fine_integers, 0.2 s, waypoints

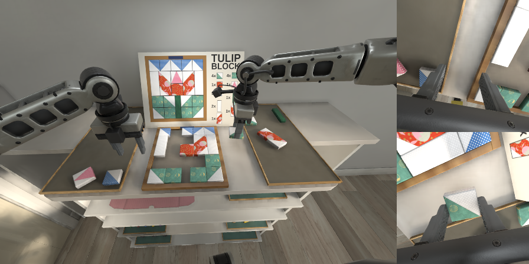R 474 -221 70, 0 0 -100, 95 -31 0, 48. L 441 134 72, 0 0 -100, -9 -100 0, 56. Base. Head -11 42. Camera 122 -15 409, 73 -14 -67, -18 -98 0
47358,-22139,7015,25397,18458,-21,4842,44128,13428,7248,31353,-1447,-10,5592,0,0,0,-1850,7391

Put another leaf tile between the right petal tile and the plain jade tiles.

40873,-7622,5555,23868,20399,-51,3630,39757,19443,5944,31377,-915,-102,5592,-1,-4,-4,-1833,7392
